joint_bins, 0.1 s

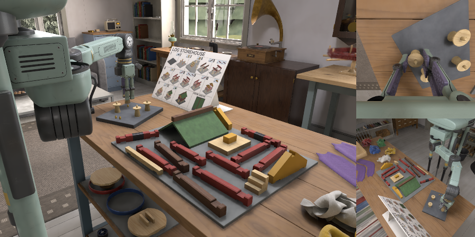R joints -75 98 89 49 85 96 25, 659 524 879, 0 0 -100, 2 -100 0, 33. Torso joints 617. Base. Camera 65 -613 1253, 58 73 -37, 78 -62 0

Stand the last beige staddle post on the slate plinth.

128 127 128 129 128 127 127 52 128 128 128 128
